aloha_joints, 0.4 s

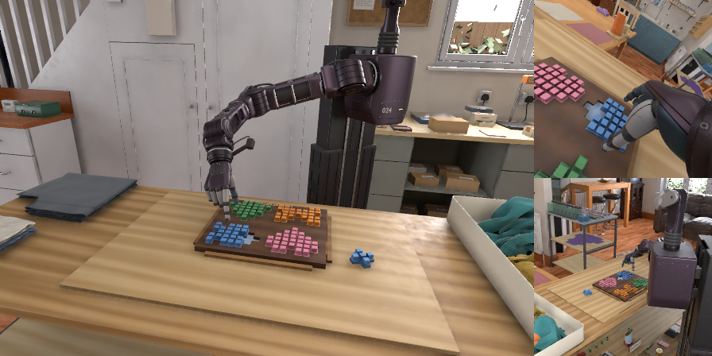R joints 119 123 -121 81 95 -47 -9, 246 -618 91, 13 22 -97, 84 -54 -1, 53, tips 13 -5 105, 13 84 105, 5 37 62, -8 34 55, -18 32 50. Torso joints 699. Base. Camera 913 -838 444, -84 40 -36, 41 91 3
[2.079, 2.150, -2.108, 1.411, 1.661, -0.821, -0.149, 0.65, 0.013, -0.005, 0.105, 0.013, 0.084, 0.105, 0.005, 0.037, 0.062, -0.008, 0.034, 0.055, -0.018, 0.032, 0.050, 0.699, 0.000, 0.000, 0.000]

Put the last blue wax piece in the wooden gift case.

[2.031, 2.029, -2.238, 1.725, 1.317, -0.704, 0.303, 0.65, 0.013, -0.006, 0.104, 0.013, 0.083, 0.105, 0.005, 0.037, 0.062, -0.008, 0.034, 0.056, -0.017, 0.032, 0.049, 0.698, 0.000, 0.000, 0.000]
